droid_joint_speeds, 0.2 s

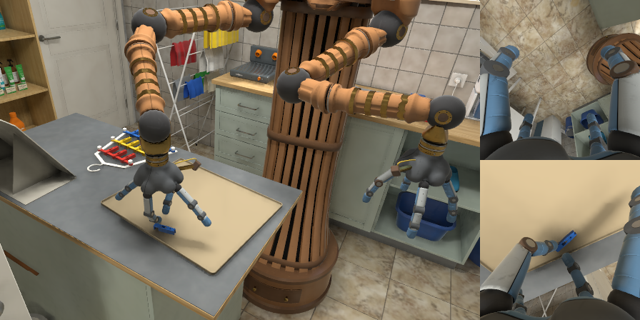R joints 38 90 -116 78 96 -65 39, 778 -290 62, -1 0 -100, 100 -2 -1, 20, tips 0 -20 179, 146 0 157, 0 20 179, -146 0 158. L joints -41 71 92 117 -72 -97 16, 580 377 150, 0 0 -100, 0 -100 0, 195, tips 0 110 179, 110 0 179, 0 -110 179, -110 0 179. Torso joints 455. Base. Camera 1440 141 704, -83 -25 -50, -32 94 6

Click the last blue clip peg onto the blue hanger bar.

[-0.05, -0.05, 0.02, -0.10, -0.01, 0.01, -0.14, 0.90, 0.000, 0.000, 0.000, 0.000, 0.000, 0.000, 0.000, 0.000, 0.000, 0.000, 0.000, 0.000, 0.00, 0.00, 0.00, 0.00, 0.00, 0.00, 0.00, 0.00, 0.000, 0.000, 0.000, 0.000, 0.000, 0.000, 0.000, 0.000, 0.000, 0.000, 0.000, 0.000, 0.000, 0.000, 0.000, 0.00]
